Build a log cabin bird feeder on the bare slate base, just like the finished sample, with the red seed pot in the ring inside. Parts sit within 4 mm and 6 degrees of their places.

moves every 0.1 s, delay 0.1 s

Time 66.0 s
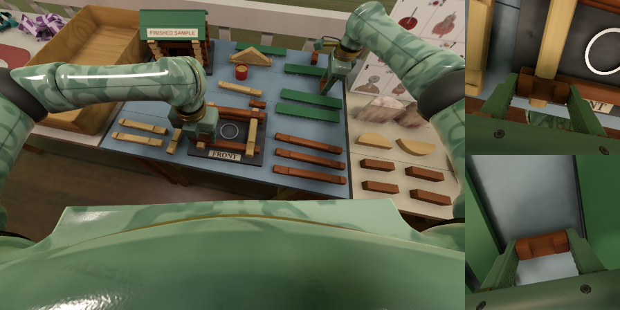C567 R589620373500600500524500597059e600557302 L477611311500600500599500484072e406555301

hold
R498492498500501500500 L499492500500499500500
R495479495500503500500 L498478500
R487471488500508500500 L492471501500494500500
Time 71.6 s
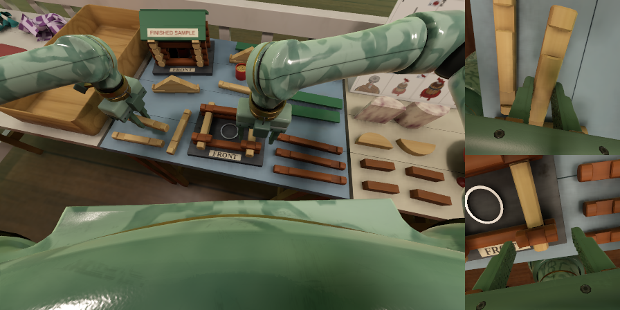C567 R521597307499600501599501485072e596535308 L433608326500600500538500593023e379543282

R545477512499495499500 L541473496500518500500
R546479512499495499500 L540478495500519500500
R548481513500495499500 L539484496500519500500
R549484513500495499500e538499467 L540490496500519500500
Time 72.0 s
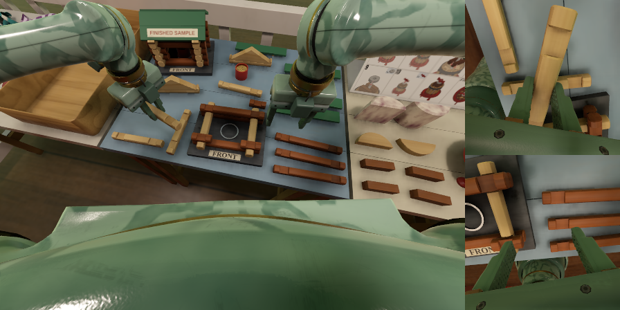C567 R539587312499600500600501492072e613530296 L450597325499600500562500579023e388540292

R549486513500495499500 L541495495499518499500
R550489513499495499500 L540497496500519499500
R546492512499495499500 L539498496500519499500
R538497510500496499500 L539499496500518500500
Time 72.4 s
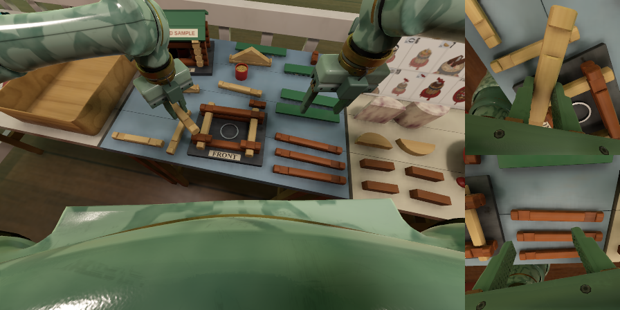C567 R560582318499600500600501499072e625531282 L467596323500600500581500559023e401540302

R526499507 L540500495500518500500
R512500503500499499500 L540501495501519499500
L539502496501519499500
R500500499500500500500 L539503496500518499500
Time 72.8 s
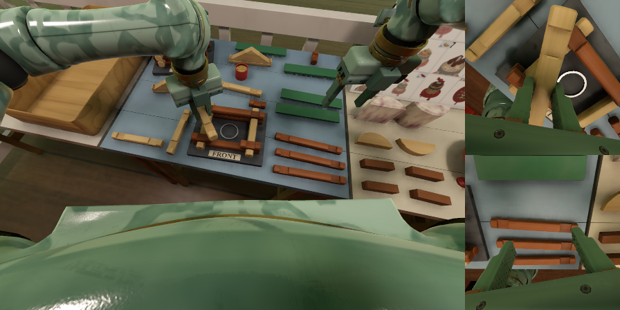C567 R569581320500600500600500503072e628531278 L484596321500600500594500534023e416542308

L540503495500518499500
L540504495500518499500
L540505496501519500500
L539506496501519500500
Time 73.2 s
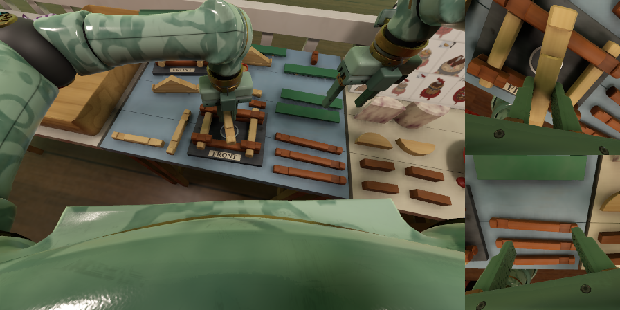C567 R569582320500600500600500502072e628531278 L503598320500600499600501504023e432545312

L536507496501517499500
L530508497500513499500
L520507498500509499500
L508503499
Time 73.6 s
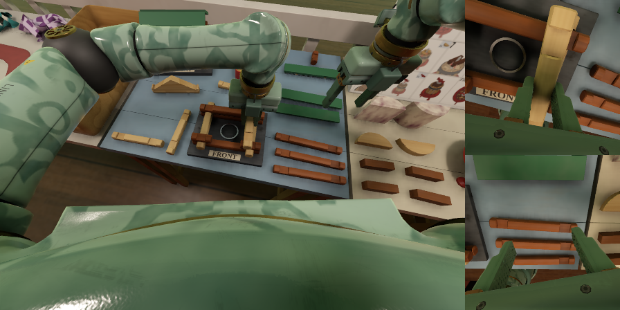C567 R569582320500600500600500502072e628531278 L516601318500600499599500484023e444549311

hold
hold
L500500500500500500500
L500501500
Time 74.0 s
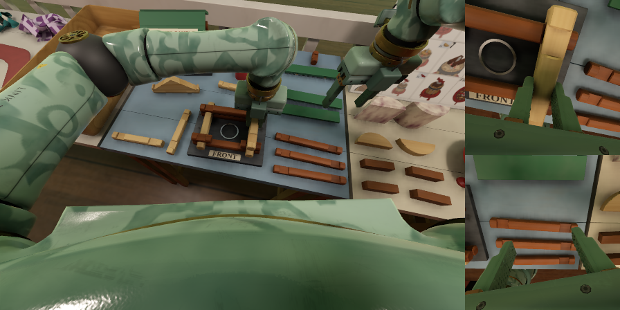C567 R569582320500600500600500502072e628531278 L516601318500600500599500483023e445549311

L500506500e500508498
L499511500501499500500e500512497
L499513500
L500513500
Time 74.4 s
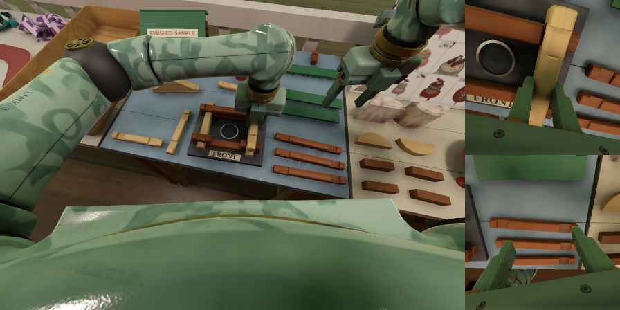C567 R569582320500600500600500502072e628532278 L516605318500600500599500484023e445553310

L500510500
L500506500
hold
hold
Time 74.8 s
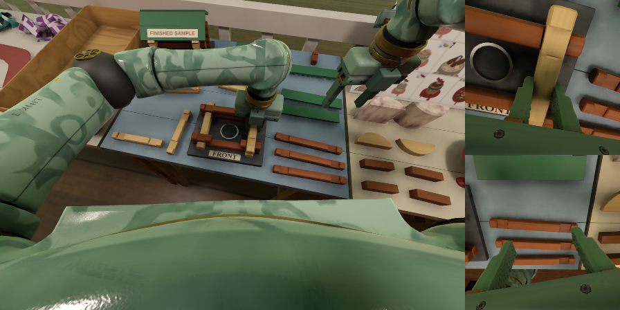C567 R569582320500600500600500502072e628532278 L516609319500600500599500484023e445555310

L500499500
hold
hold
R500499500 L500500499
L500500499500500500513
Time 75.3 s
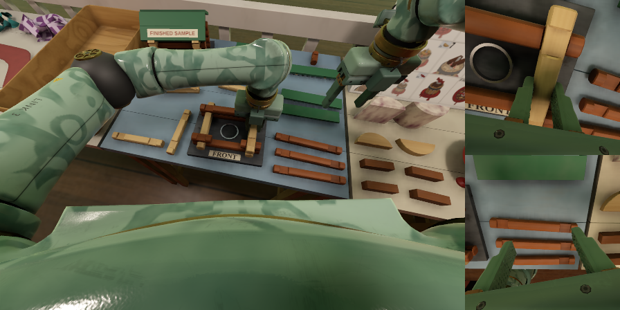C567 R569582320500600500600500502072e628532278 L516609319500600500599500484023e445555310

hold
hold
hold
R499500500500498500500 L499494499
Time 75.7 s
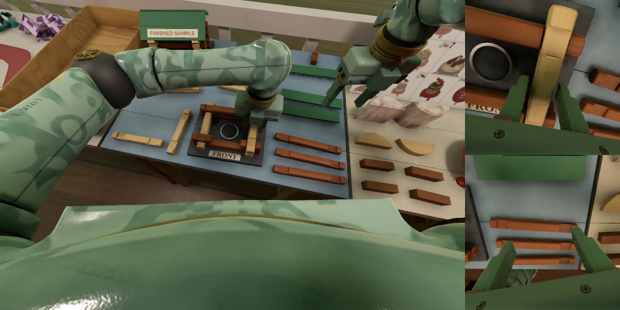C567 R569582320500600500600500502072e628531278 L516609319500600500599500484036e445555310

R496499502500493500500 L499481499500499500500
R493499504499488500500 L497472500500495500500
R491500506499484500500 L492475501500488500500
R490502507499482501500 L487484501500483499497
